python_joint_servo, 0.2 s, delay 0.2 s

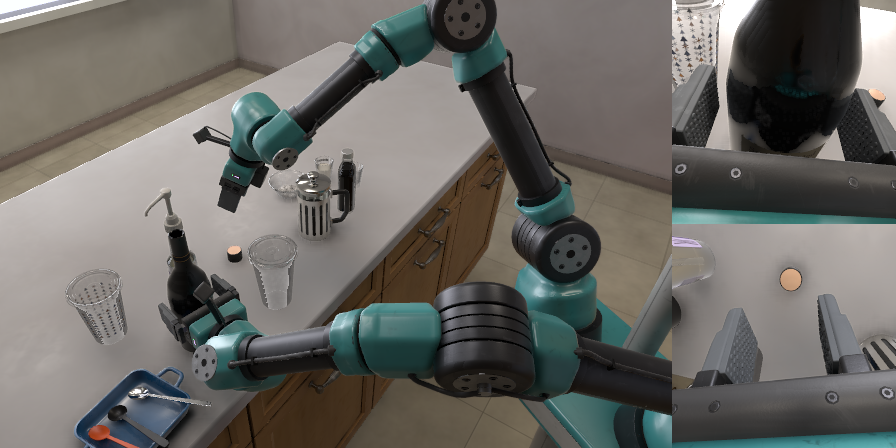R joints 18 17 106 -42 36 -136, 569 -553 173, 31 -20 -93, -57 -82 -1, 50. L joints -28 71 60 110 41 42, 703 -361 109, 34 -94 -1, -94 -34 0, 94. Camera 740 334 783, -33 -72 -61, -91 41 1
right.servo_j([0.310, 0.290, 1.852, -0.733, 0.623, -2.368])
right.gripper.move(0.050)
left.servo_j([-0.496, 1.246, 1.044, 1.920, 0.716, 0.725])
left.gripper.move(0.094)

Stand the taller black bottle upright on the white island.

left.servo_j([-0.448, 1.148, 1.233, 1.963, 0.781, 0.622])
